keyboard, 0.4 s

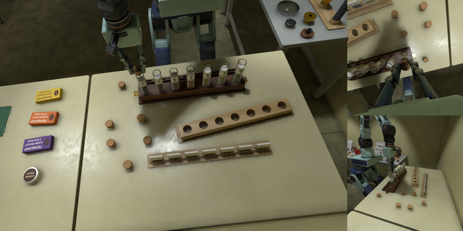R -169 531 450, 0 100 0, -100 0 -9, 31. Base. Camera 728, -7 90 44, 100 8 0

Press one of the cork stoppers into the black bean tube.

> f15 x31
